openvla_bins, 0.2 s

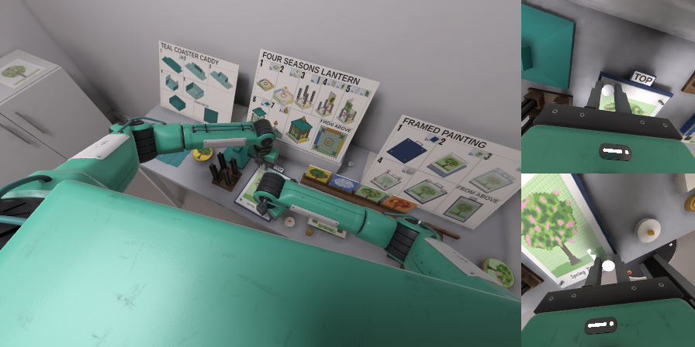R 29 144 765, 0 50 87, 67 64 -37, 24. L 9 -31 866, 0 50 87, 92 33 -20, 24. Base. Camera 772, 0 -50 -87

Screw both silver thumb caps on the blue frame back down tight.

128 128 128 128 128 128 96 128 128 128 128 128 127 97 128 128 128
